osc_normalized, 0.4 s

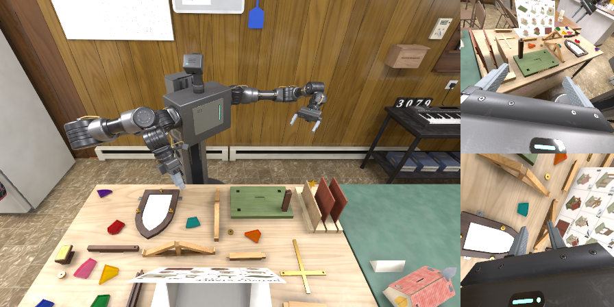R 438 -398 251, 40 8 -91, 92 -5 40, 39. L 558 295 293, 18 -90 -39, -98 -20 0, 110. Base. Camera 1007 -665 882, -57 54 -62, 68 73 1

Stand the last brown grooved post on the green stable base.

[-0.003, -0.006, -0.004, 0.000, 0.000, 0.000, 0.29, 0.005, -0.005, 0.003, 0.000, 0.000, 0.000, -1.00, 0.000, 0.000, -0.193]
